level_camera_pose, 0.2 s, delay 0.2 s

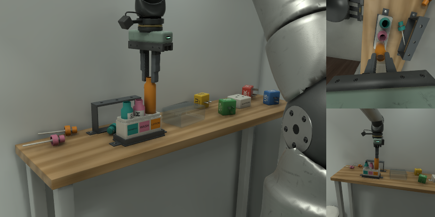R -33 179 915, 0 100 0, -81 -1 58, 20. Camera 343, 0 28 96, 100 -1 0
R492545479500600500419499558020

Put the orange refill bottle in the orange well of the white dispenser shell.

R492547479500600501419499558016
